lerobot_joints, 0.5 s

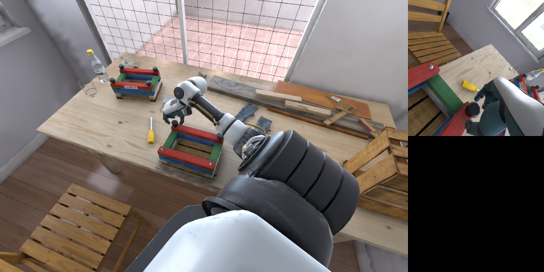R joints 14 36 87 57 -72 -38, 485 -392 158, 0 -1 -100, 81 58 -1, 26, tips 15 19 124, 15 76 126, 7 44 74, -10 40 66, -22 39 59. Torso joints 450. Base. Head -51 54. Camera 37 -62 793, 37 -45 -81, -77 -64 0
{"j1.pos": 14.1, "j2.pos": 35.8, "j3.pos": 87.4, "j4.pos": 57.1, "j5.pos": -72.3, "j6.pos": -38.5, "grip.pos": 27, "thumb_x.pos": 14.6, "thumb_y.pos": 18.6, "thumb_z.pos": 124.2, "index_x.pos": 14.6, "index_y.pos": 75.5, "index_z.pos": 125.6, "middle_x.pos": 6.6, "middle_y.pos": 43.6, "middle_z.pos": 74.1, "ring_x.pos": -10.0, "ring_y.pos": 39.8, "ring_z.pos": 65.9, "little_x.pos": -21.6, "little_y.pos": 38.8, "little_z.pos": 59.3, "t1.pos": 449.5, "forward.pos": 0.0, "left.pos": 0.0, "turn_left.pos": 0.0, "pan.pos": -50.6, "tilt.pos": 53.8}

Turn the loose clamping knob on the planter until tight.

{"j1.pos": 33.8, "j2.pos": 31.6, "j3.pos": 61.5, "j4.pos": 63.3, "j5.pos": -97.4, "j6.pos": -85.4, "grip.pos": 27, "thumb_x.pos": 14.7, "thumb_y.pos": 18.5, "thumb_z.pos": 124.2, "index_x.pos": 14.6, "index_y.pos": 75.4, "index_z.pos": 125.6, "middle_x.pos": 6.6, "middle_y.pos": 43.5, "middle_z.pos": 73.7, "ring_x.pos": -10.0, "ring_y.pos": 40.1, "ring_z.pos": 65.4, "little_x.pos": -21.1, "little_y.pos": 39.3, "little_z.pos": 59.0, "t1.pos": 449.5, "forward.pos": 0.0, "left.pos": 0.0, "turn_left.pos": 0.0, "pan.pos": -50.5, "tilt.pos": 53.8}
